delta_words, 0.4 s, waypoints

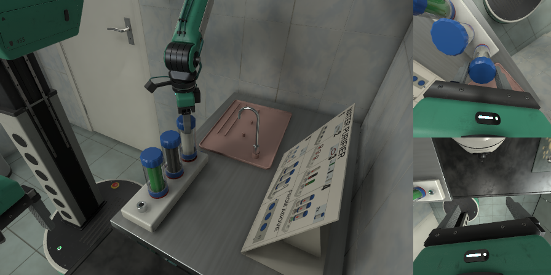R -289 364 172, 0 100 0, -38 0 -93, 110. L -66 448 624, 0 100 0, -18 0 98, 58. Base. Camera 1429, 0 63 78, 100 1 0

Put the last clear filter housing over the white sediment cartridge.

R right 0 tipaway 0 L right 2 cw 52 close 10 B500500500
